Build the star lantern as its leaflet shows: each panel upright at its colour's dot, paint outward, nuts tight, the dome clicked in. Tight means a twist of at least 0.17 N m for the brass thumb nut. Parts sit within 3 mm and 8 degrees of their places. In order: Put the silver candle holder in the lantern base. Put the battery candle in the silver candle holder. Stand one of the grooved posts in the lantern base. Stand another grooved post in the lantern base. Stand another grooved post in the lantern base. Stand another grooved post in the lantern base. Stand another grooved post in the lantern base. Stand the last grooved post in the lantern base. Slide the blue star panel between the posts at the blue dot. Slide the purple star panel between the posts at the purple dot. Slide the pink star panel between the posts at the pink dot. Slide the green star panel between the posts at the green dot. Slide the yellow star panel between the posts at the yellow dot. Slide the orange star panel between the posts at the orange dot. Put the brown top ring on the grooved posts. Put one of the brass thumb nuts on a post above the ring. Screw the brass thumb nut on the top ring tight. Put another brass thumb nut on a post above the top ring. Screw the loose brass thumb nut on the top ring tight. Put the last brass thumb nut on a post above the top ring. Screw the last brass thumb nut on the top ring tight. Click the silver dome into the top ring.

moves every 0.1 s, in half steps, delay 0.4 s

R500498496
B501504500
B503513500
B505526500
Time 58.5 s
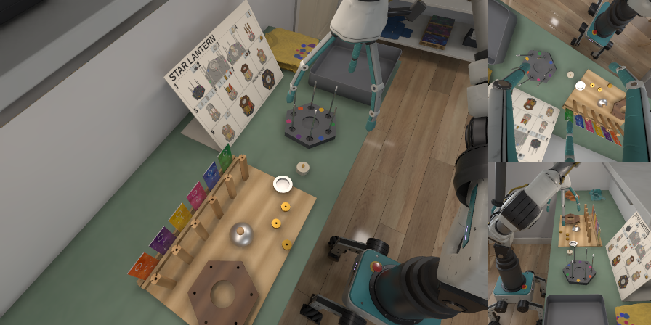C558 R538601350500600500450500413175t500404700i583548700m417548700e605553402

B508539500
B510551500
R495496487 B512559500
B513563500
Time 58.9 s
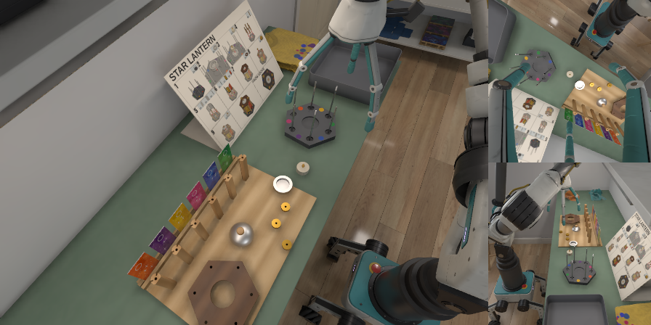C558 R536601348500600499450499413175t500404700i583548700m417548700e603553401

B513564500
B513562500
B512557500
B511550500
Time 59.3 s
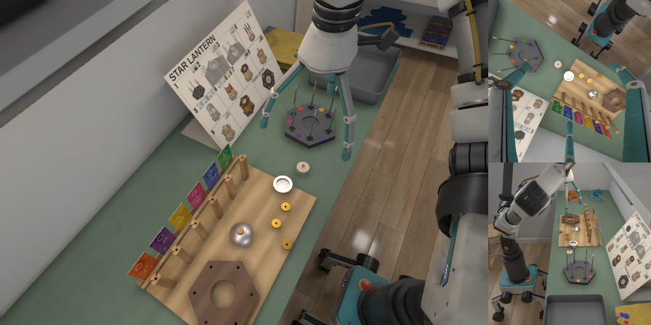C558 R521601330500600500450500413175t500404700i583548700m417548700e589552384

B508541501
B506530501
B503517500
hold
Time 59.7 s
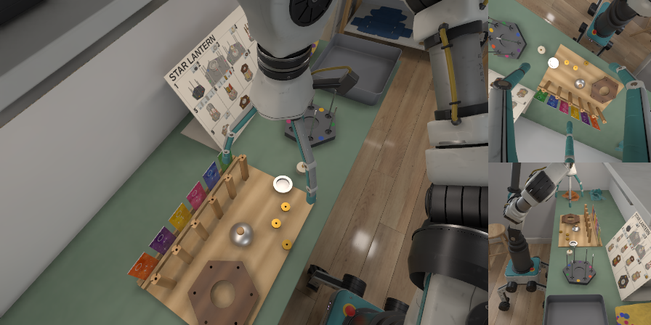C558 R504601311500600500450500413175t500404700i583548700m417548700e573553366

hold
hold
hold
hold
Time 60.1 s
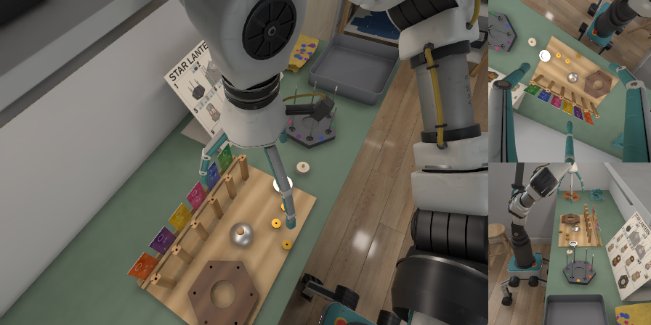C558 R496601302500600500450500413175t500404700i583548700m417548700e565554356

hold
hold
hold
hold
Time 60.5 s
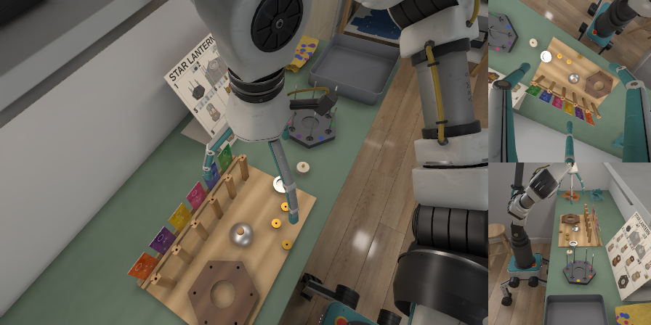C558 R498601304500600500450500413175t500404700i583548700m417548700e565554357

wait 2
R500500496
Re504500504
R500500498e506494505
Re508490503
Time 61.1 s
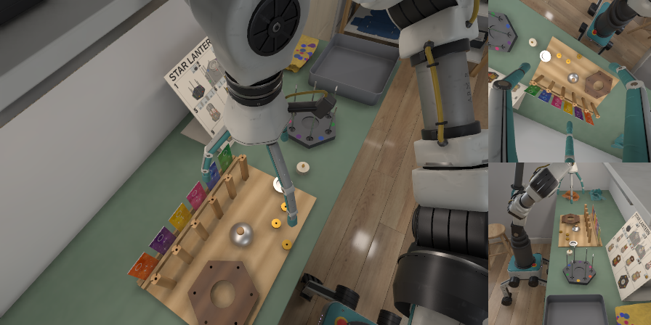C558 R497601303500600500450500413175t500404700i583548700m417548700e564553356

Re508486503
R500502498e508484503
Re510480501
Re512476501
Re512474501
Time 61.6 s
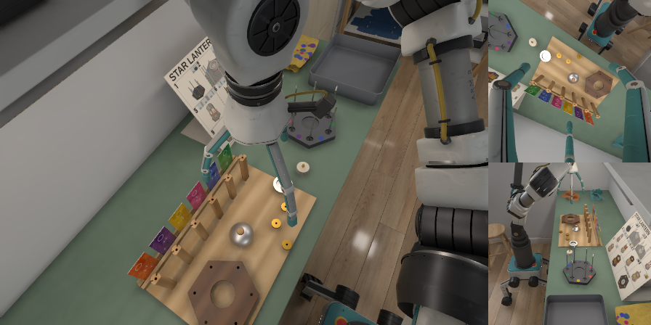C558 R497601303500600500450500413175t500404700i583548700m417548700e565552356

Re512470501
Re512468501
Re512466501
Re512464501
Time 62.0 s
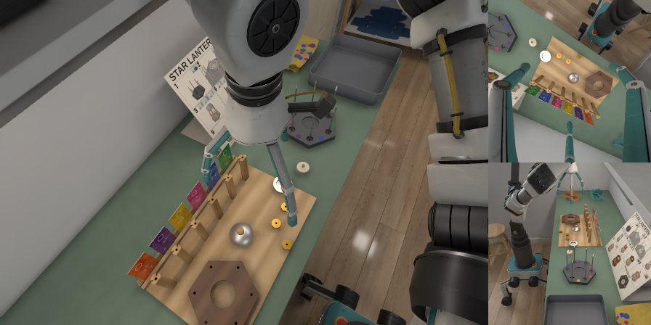C558 R497601303500600500450500413175t500404700i583548700m417548700e566548356

Re512462501
Re510462501
Re510462501
Re508462501
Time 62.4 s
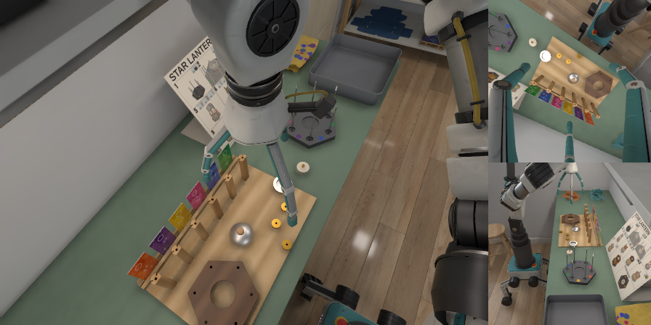C558 R497601303500600500450500413175t500404700i583548700m417548700e568542355

Re508462501
Re506464501
Re506466503
Re504466502
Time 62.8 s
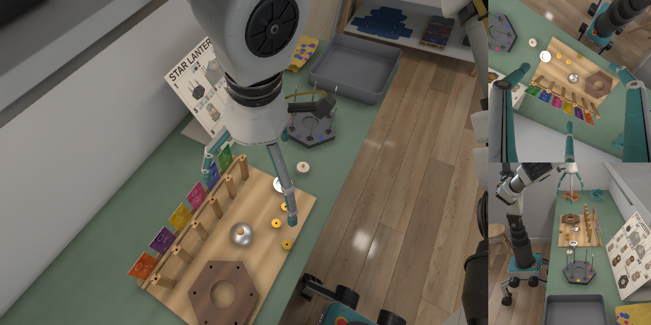C558 R497601303500600500450500413175t500404700i583548700m417548700e569535355

Re504464502
Re504464502
Re502466502
R500496496e502470504
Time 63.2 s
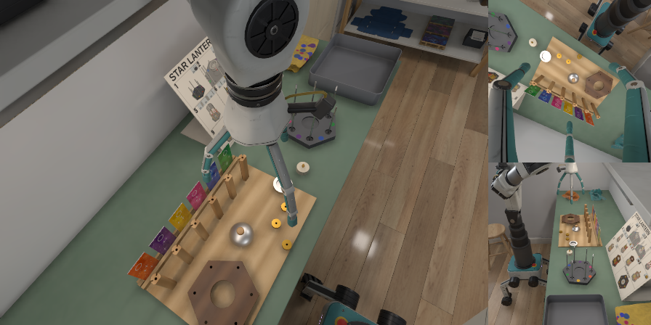C558 R497601303500600500450500413175t500404700i583548700m417548700e569528354

Re502474504
Re502478504
Re502482504
Re502486504
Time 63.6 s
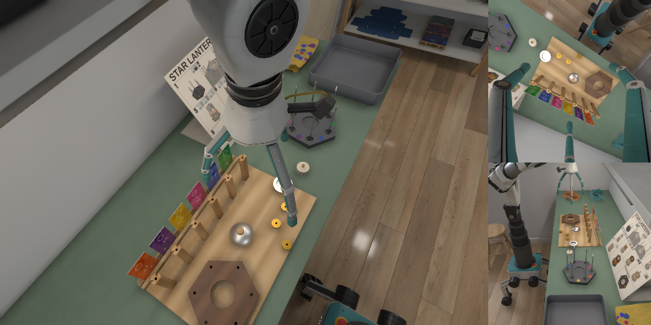C558 R497601303500600500450500413175t500404700i583548700m417548700e569522354

hold
R502496498e504492504
Re504494502
hold
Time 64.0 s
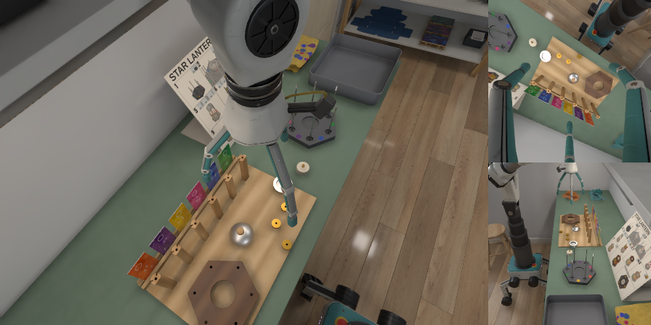C558 R497601303500600500450500413175t500404700i583548700m417548700e568517354

hold
hold
hold
R500496496e501518508
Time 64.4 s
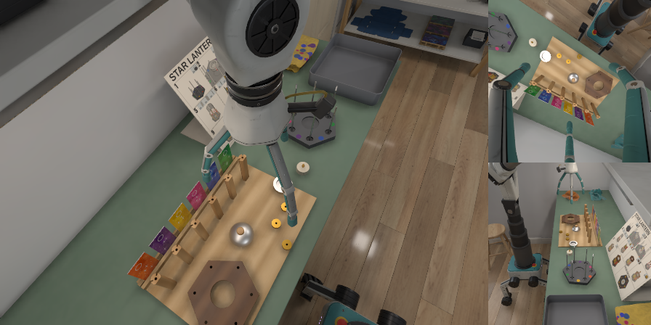C558 R497601303500600500450500413175t500404700i583548700m417548700e568515354

Re500542520
Re493568527
Re489580529
Re487586527
Re490586525
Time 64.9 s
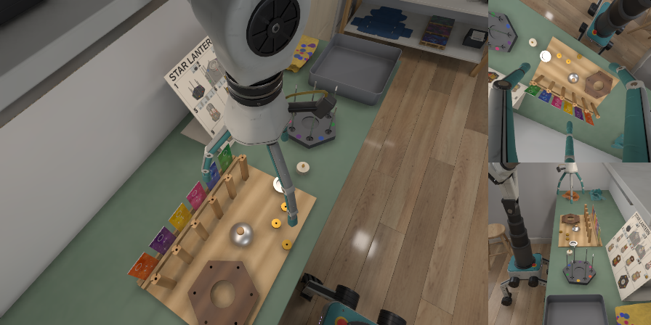C558 R497601303500600500450500413175t500404700i583548700m417548700e568515354

Re486584519
Re483586514
Re483588512
Re479586506
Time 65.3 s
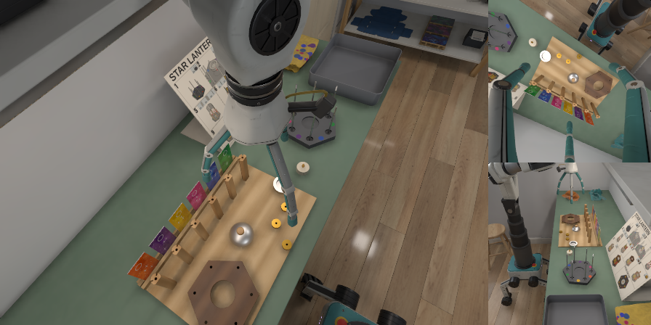C558 R497601303500600500450500413175t500404700i583548700m417548700e566526358

Re482586504
Re478588500
Re476588496
hold
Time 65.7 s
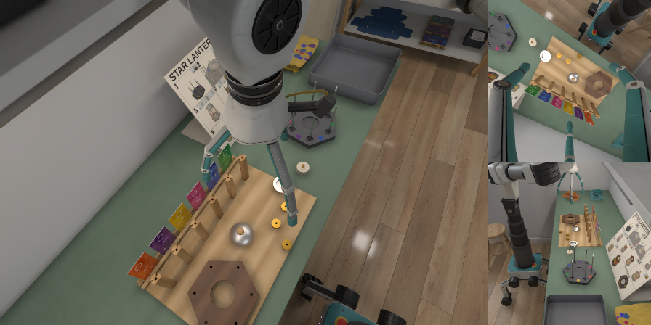C558 R497601303500600500450500413175t500404700i583548700m417548700e563540361

hold
hold
hold
hold
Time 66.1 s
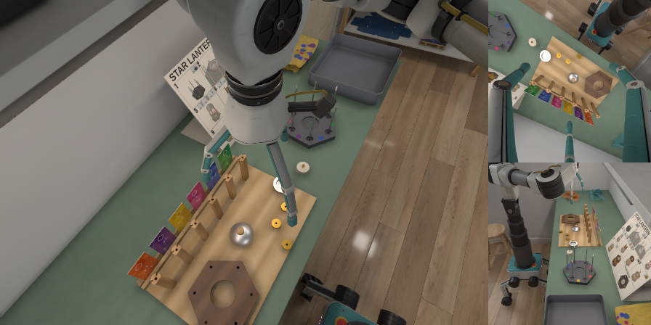C558 R497601303500600500450500413175t500404700i583548700m417548700e559553361

R506508505t500504500i497498500m503498500e521496508
R511518515t500509500i492495500m508495500e537490514
R519532532t500512500i490494500m510494500e560478520
R526542545t500511500i490495500m510495500e574488523
R529548551t500511500i490495500m510495500e576504521
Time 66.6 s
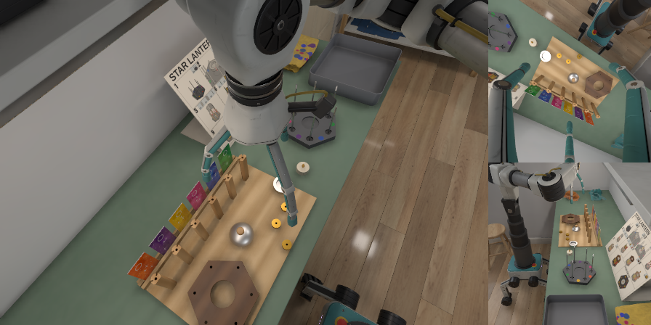C558 R497601303500600500450500413175t500404700i583548700m417548700e558557361

R531552553t500511500i491495500m509495500e577518519
R531554553t500511500i491494500m509494500
R529554555t500511500i491494500m509494500
R529554555t500511500i490494500m510494500
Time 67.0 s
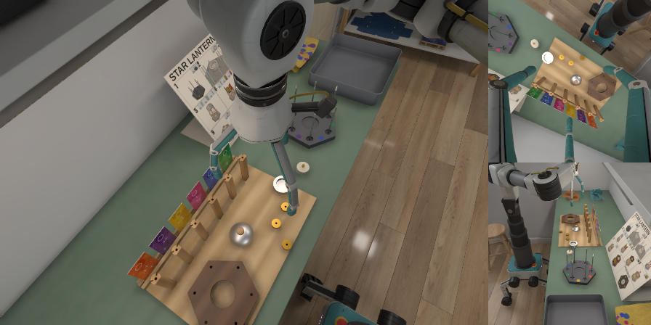C558 R499605308500600500450500413152t500418700i572541700m428541700e564554363

R529554555t500511500i490495500m510495500
R529556553t500511500i490495500m510495500
R529556551t500511500i490494500m510494500
R528562547t500511500i490494500m510494500
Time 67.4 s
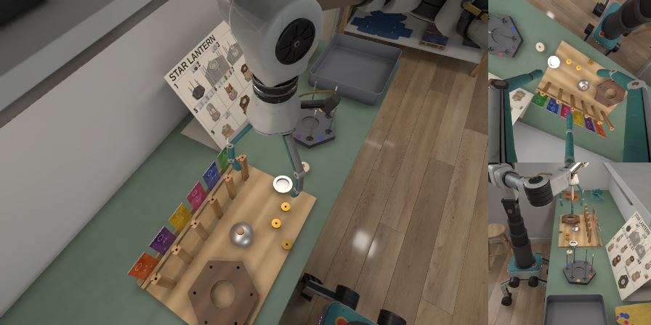C558 R504614317500600500450500413123t500433700i559534700m441534700e576557366

R524566540t500503500i497498500m503498500
R517572532t500512498i486492498m514492498
R512576521t500502500i498499500m502499500
R507580513t500505500i494496500m506496500
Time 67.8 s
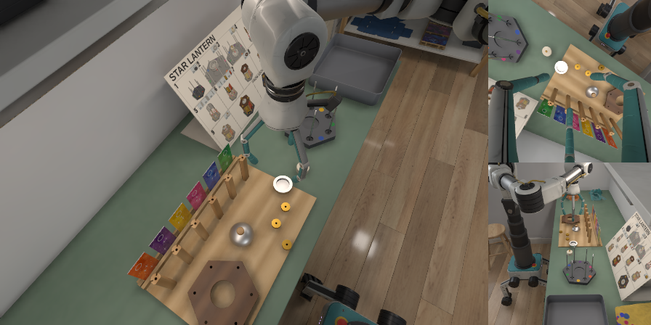C558 R508624326500600500450500413093t500448700i546527700m454527700e586561367

R506582505t500499501i502501501m498501501
R502582500
R502582498t500499500
R500582496
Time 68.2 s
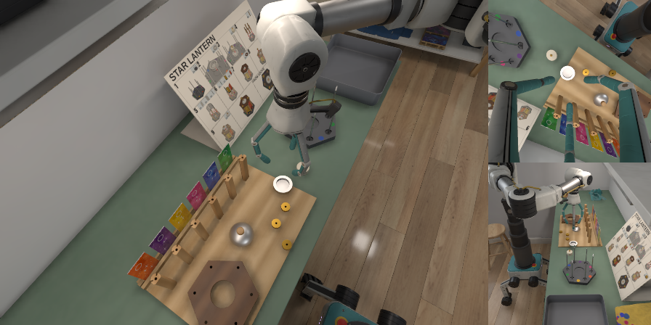C558 R512635333500600500450500413068t500459699i535520699m465520699e593564367

R500580496
R500570498
R502554496
R500532496
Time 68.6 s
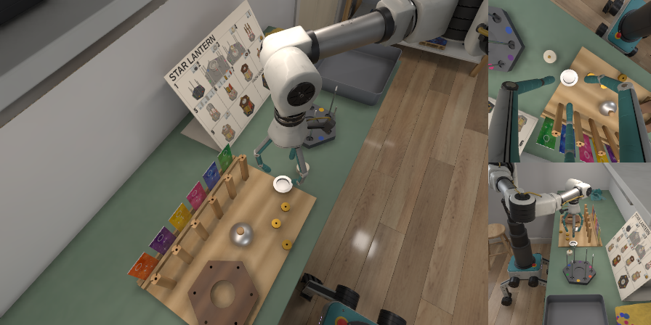C558 R512649334500600500450500413071t500458700i536521700m464521700e594569367

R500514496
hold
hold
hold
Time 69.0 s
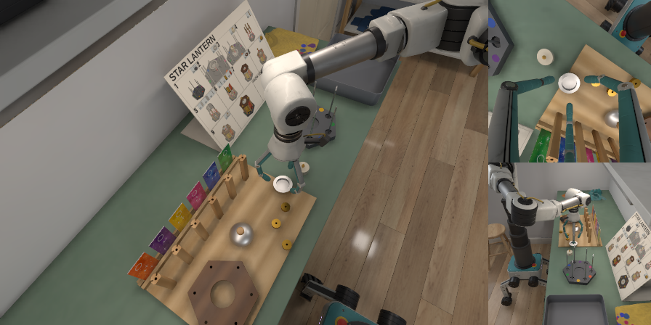C558 R512661334500600500450500413071t500458700i536521700m464521700e593574366

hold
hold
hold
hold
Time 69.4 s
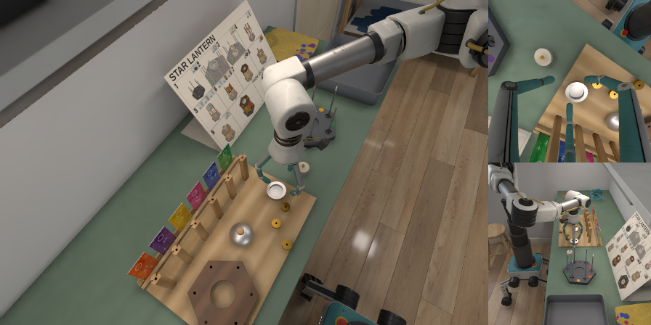C558 R512664334500600500450500413071t500458700i536521700m464521700e593574366

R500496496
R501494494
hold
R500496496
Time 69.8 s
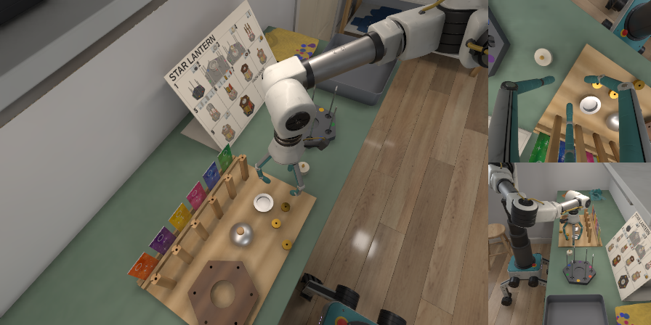C558 R512664334500600500450500413071t500458700i536521700m464521700e593574366

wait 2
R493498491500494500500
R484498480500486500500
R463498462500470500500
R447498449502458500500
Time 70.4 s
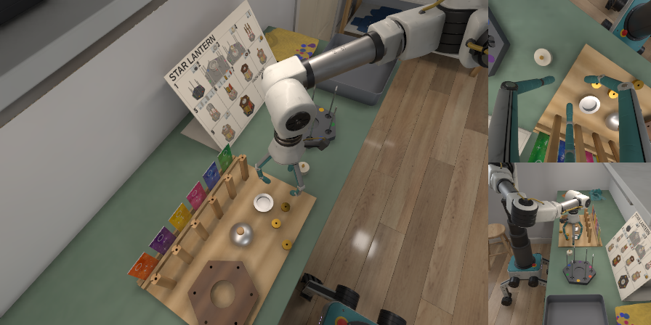C558 R512663333500600500450500413071t500458700i536521700m464521700e593574366

R436498438502448500500
R434500435502446500500
R449512447500456500500
R465528463500470500500e455512490
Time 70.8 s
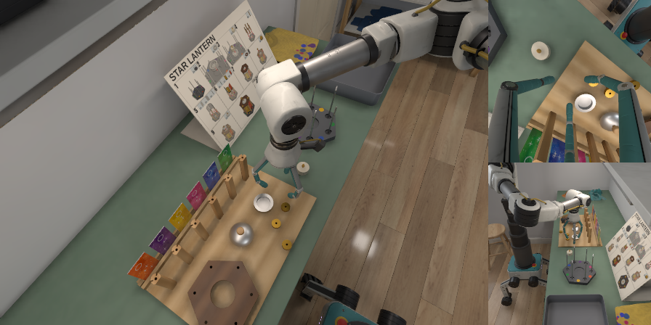C558 R509663330500600500459500409071t500458700i536521700m464521700e590575366

R484538480
R493538491
R498526496
hold
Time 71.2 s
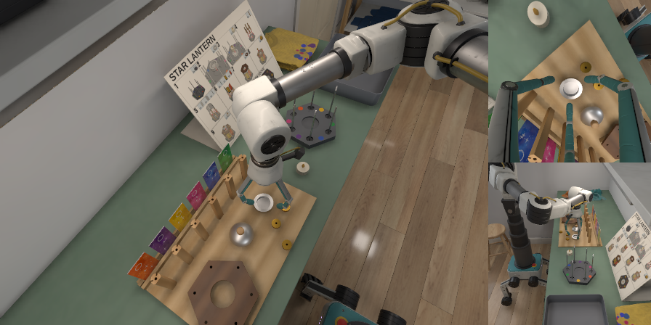C558 R499664321500600500485500401071t500458700i536521700m464521700e576578364

hold
hold
hold
Rt500505500i495497500m505497500
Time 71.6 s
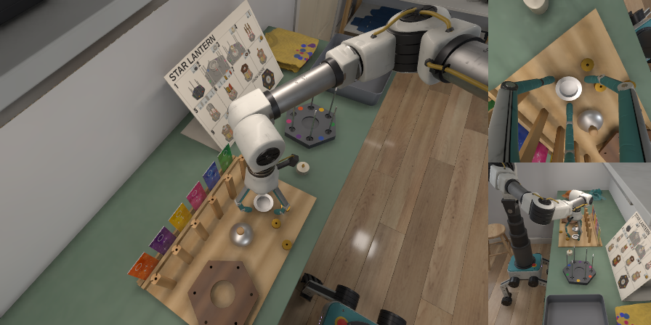C558 R497670319500600500490500401071t500458700i536521700m464521700e573580362

hold
Rt500505500i495497500m505497500
Rt500505500i495497500m505497500
Rt500505500i495497500m505497500
Rt500505500i495497500m505497500
Rt500501499i498499499m502499499
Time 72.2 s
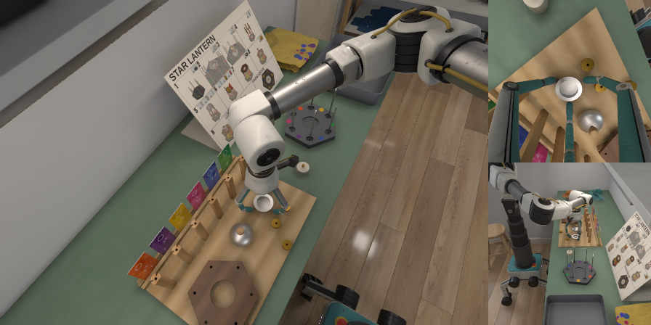C558 R497671319500600500489500401063t500462700i533519700m467519700e573580362

Rt500506499i492495498m508495498
Rt500512498i485491496m515491496
Rt500515497i481489495m519489495
R502490498
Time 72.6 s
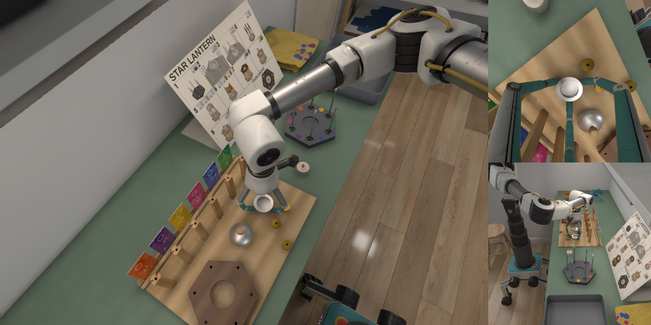C558 R497671319500600500489500401053t500466700i528516700m472516700e573580362

R502480498
R502456500
R506426505500498500500
R514400521500494500500
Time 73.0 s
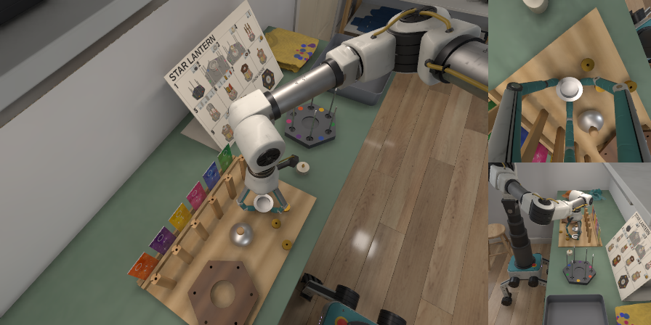C558 R497671319500600500489500401050t500468699i527515700m473516700e573580362

R528384545500488500500
R542378568500482500500
R552380583500478500500
R559388596500476500500
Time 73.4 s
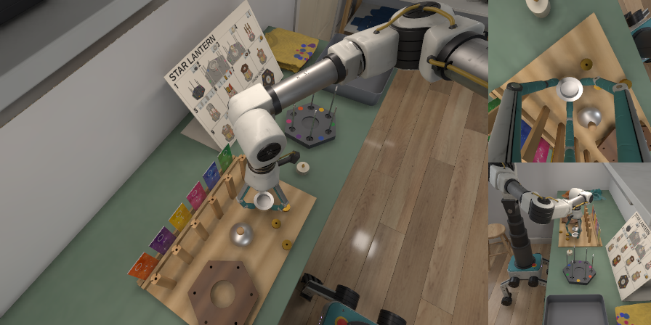C558 R498665320500600500490500401050t500468699i527515700m473516700e573578363

R566404607500474498500
R571426617500474498500
R576450626500474498500e607464496
R580470632500474500500
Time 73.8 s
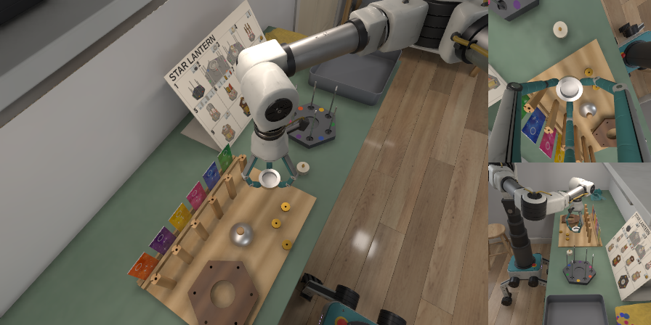C558 R503647329499600500498500400050t500468699i527515700m473516700e584569366

R580486634500476500500
R582494634502476500500
R582498634502476500500
R578500628502476500500t500513497i481491495
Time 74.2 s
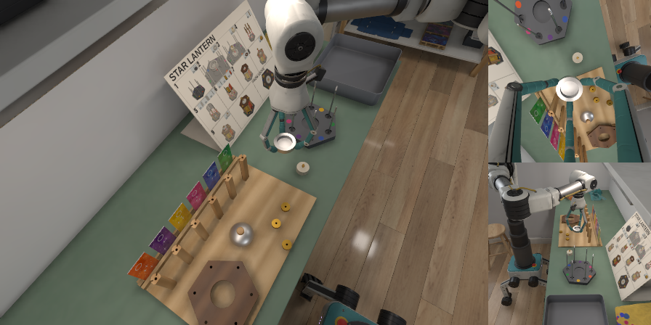C558 R514633348500600500513500401050t500468699i527515700m473516700e601563367

R571500615502478500500
R558498592502484500500
R540496566502488500500
R524496539
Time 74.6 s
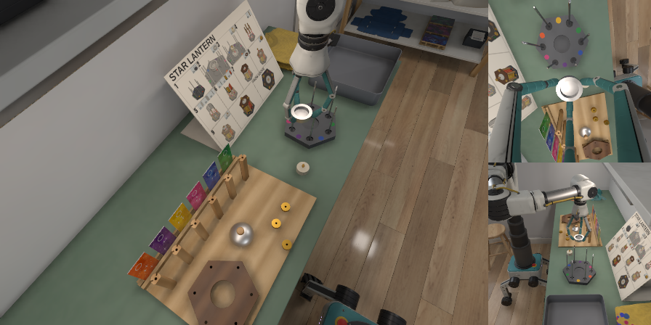C558 R527632371500600500526500403050t500468699i527515700m473516700e616560365

R512498517502496498500
hold
hold
hold
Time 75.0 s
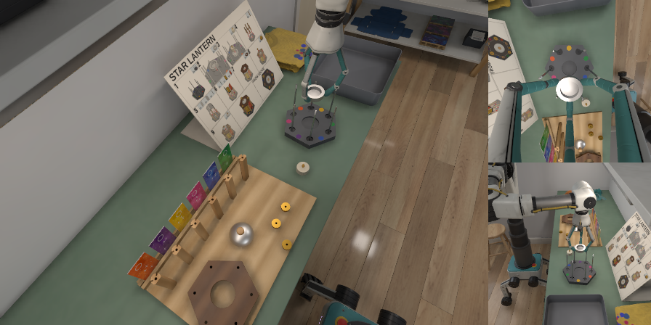C558 R537632388499600500536500407050t500468699i527516700m473516700e623559363

hold
hold
hold
Ri482489494
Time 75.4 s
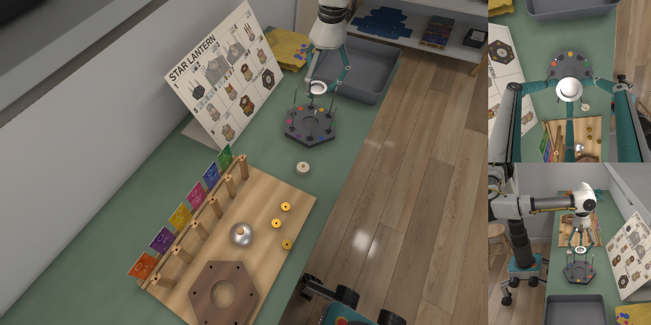C558 R538633391500600500538500407050t500469699i527516700m473516700e623559363

R500496498
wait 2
R502506496
R505520494500500502500
R505548494
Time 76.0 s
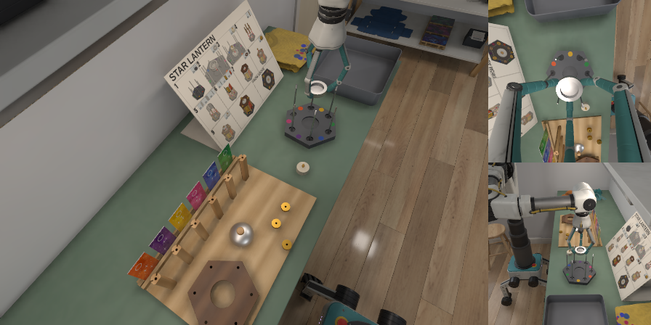C558 R538633391500600501538500407050t500468699i527516699m473516700e623559363

R504574496
R502596496
R500608498
R500610496500500500500
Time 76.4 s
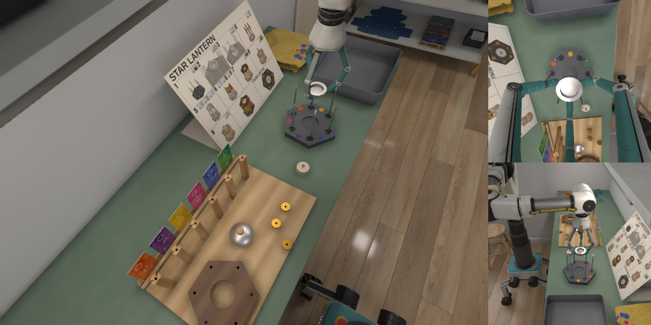C558 R538634391500600500538500407050t500468699i527516699m473516700e623559363

R502604496e482518504
R502584498
R502562498
R502540498
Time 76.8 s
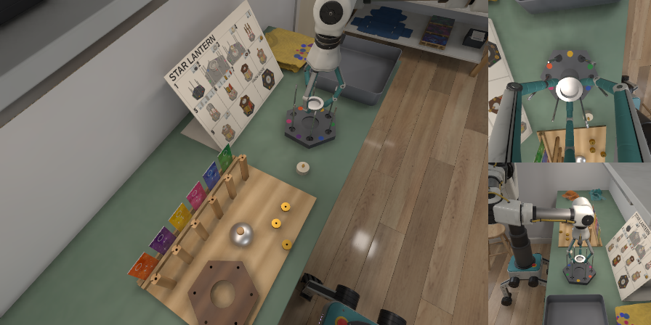C558 R539650391500600500538500407050t500468699i527516699m473516700e623562363

R500526496
R500518496
R500514496
hold
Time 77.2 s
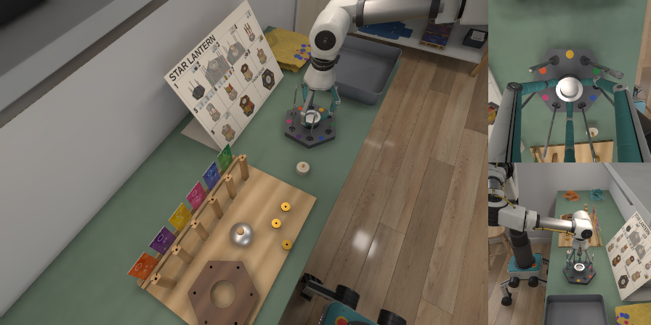C558 R539664391500600500538500407050t500468699i527516699m473516700e620565364

hold
hold
R500496498
Ri482491495
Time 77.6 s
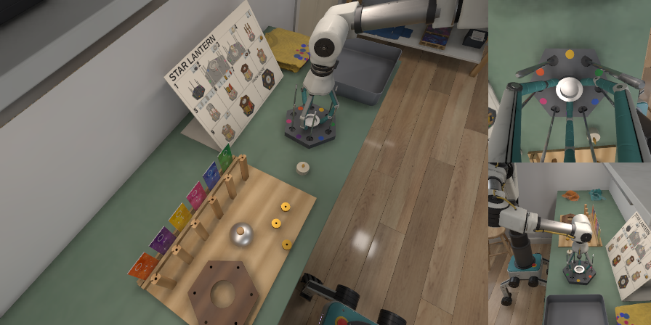C558 R539668391500600500538500407050t500468699i527516699m473516699e619566364

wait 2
R500498496t500507498i489494497m511493497
R500500496t500501500i498499500m502499500
R500502496t500499500i501500500m499500500
Rt500499500i501501500m498501500
Rt500499500i502501500m498501500
Rt500498500i502502500m497502500
Rt500494500i506504500m493504500
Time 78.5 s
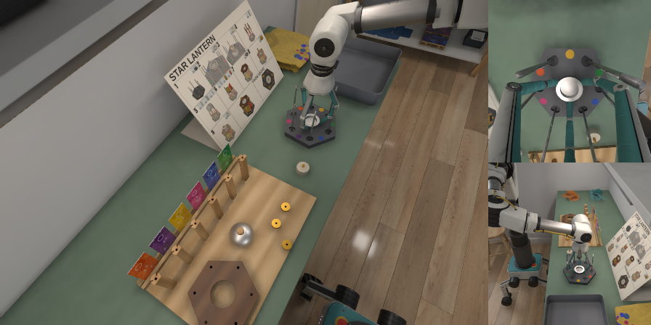C558 R539668391500600500538500407051t500467699i528516699m473516700e619566364

Rt500493500i507505500m492505500
Rt500494500i507505501m492504501
Ri506503501
Ri504502502
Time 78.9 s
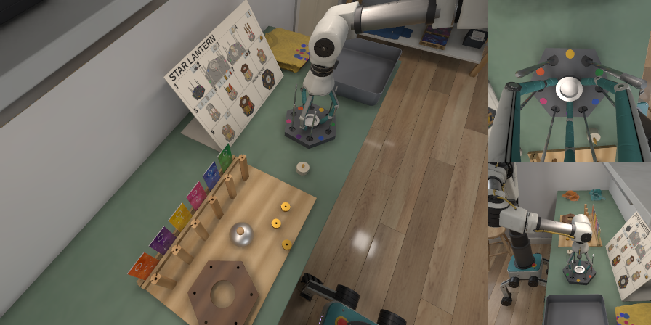C558 R539668391500600500538500407054t500465699i529516699m472517699e619566364

Rt500503500i497498500m503498500
R500496496t500509499i489494498m511494498
R500484496t500514498i483490497m518490497
R500460498t500498501i504502501m497502501
R500422498i509505502m492505502
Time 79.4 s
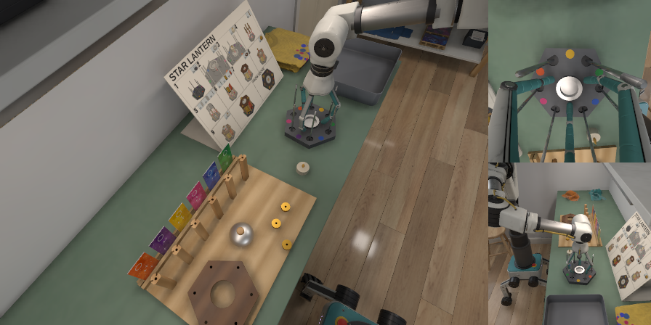C558 R539668390500600500538500407068t500458699i534520699m465520699e619566364

R500386498t500494501i509505501m491505501
R500358496t500498500i503502500m497502500
R501348494t500500499m500500499
R499358490t500501500i499499500m501499500
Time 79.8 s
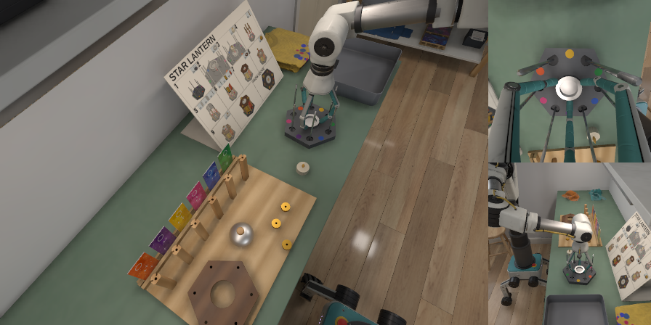C558 R539666390500600500538500407053t500465699i527516698m472516699e620565364

R496384476
R489420451
R482454418
R473478383
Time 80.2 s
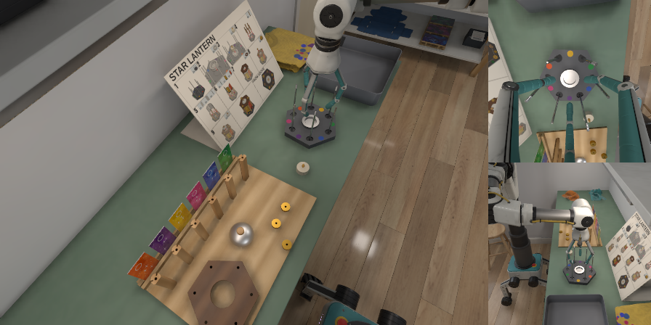C558 R538646390499600500538501407068t500460699i535520699m465520699e623561363

R466490356
R463496342
R464506346e465502511
R471526367
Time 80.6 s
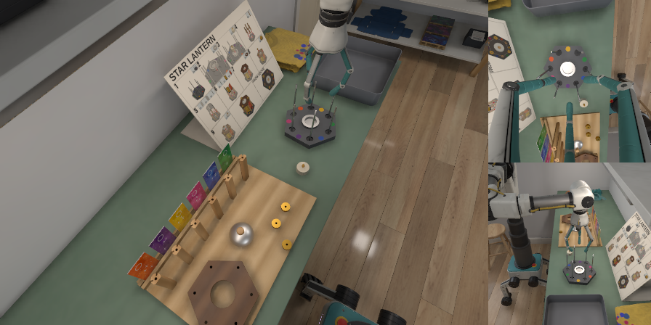C558 R537631384499600500538501407067t500461700i535520700m466520700e624559363

R477554399
R486592436
R493620465
R500634484
